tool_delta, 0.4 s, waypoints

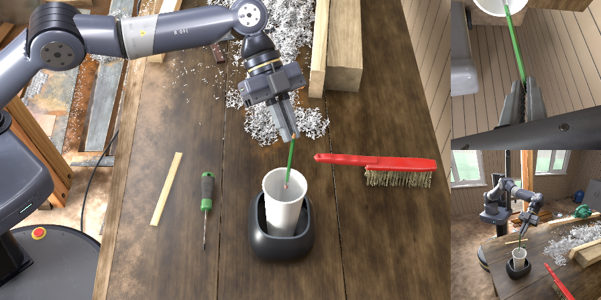R 97 832 731, 34 64 -69, 89 1 45, 6. Camera 1165, -2 77 64, 100 3 0

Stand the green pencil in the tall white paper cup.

R591501576500500500494
